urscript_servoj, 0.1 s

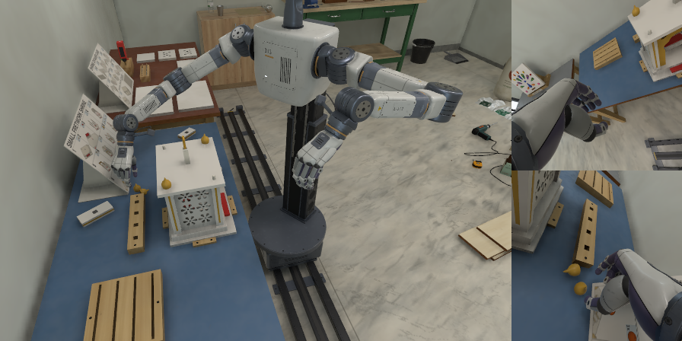R joints 49 42 -53 63 78 -50 -30, 666 -312 60, 0 0 -100, 81 59 0, 30, tips 15 16 124, 15 78 125, 7 43 74, -10 41 66, -21 39 59. L joints 67 84 -56 113 87 -65 9, 501 381 327, 0 0 -100, -94 34 0, 32, tips 15 -23 124, 21 -70 126, 4 -70 125, -13 -70 121, -27 -73 109. Torso joints 765. Base. Camera 1104 709 895, -59 -51 -63, -64 77 -1
servoj([0.8620, 0.7291, -0.9201, 1.0993, 1.3696, -0.8699, -0.5311]) # right
rq_move(176) # right
set_thumb([0.015, 0.016, 0.124]) # right
set_index([0.015, 0.078, 0.125]) # right
set_middle([0.007, 0.043, 0.074]) # right
set_ring([-0.010, 0.041, 0.066]) # right
set_little([-0.021, 0.039, 0.059]) # right
servoj([1.1777, 1.4629, -0.9709, 1.9660, 1.5150, -1.1430, 0.1542]) # left
rq_move(170) # left
set_thumb([0.015, -0.023, 0.124]) # left
set_index([0.021, -0.070, 0.126]) # left
set_middle([0.004, -0.070, 0.125]) # left
set_ring([-0.013, -0.070, 0.121]) # left
set_little([-0.027, -0.073, 0.109]) # left
set_torso([0.765])
set_base([0.000, 0.000, 0.0000])

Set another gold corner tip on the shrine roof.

servoj([0.8283, 0.6996, -0.9171, 1.0571, 1.3704, -0.8275, -0.5621]) # right
rq_move(187) # right
set_thumb([0.015, 0.020, 0.124]) # right
set_index([0.015, 0.074, 0.125]) # right
